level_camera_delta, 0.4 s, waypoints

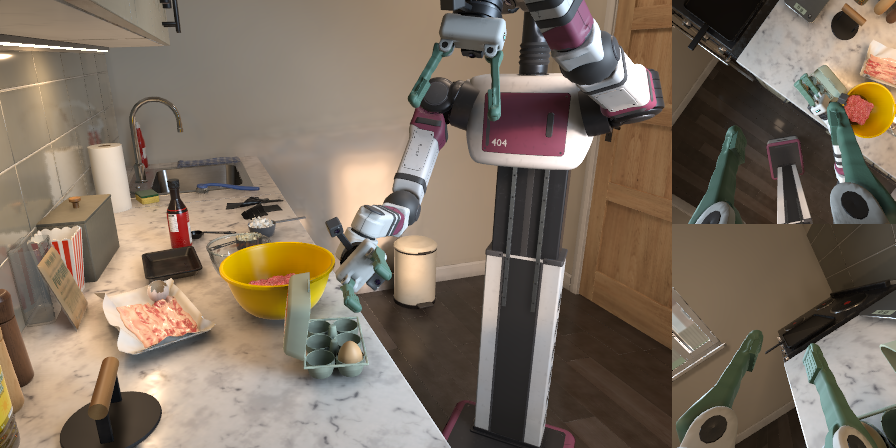R 37 341 703, 5 -10 -99, -68 73 -11, 52. L 167 76 741, -28 92 -28, -90 -15 41, 100. Camera 512, -1 32 95, 100 3 0

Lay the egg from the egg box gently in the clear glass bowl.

R503521494543475538500 L499500500501501499500
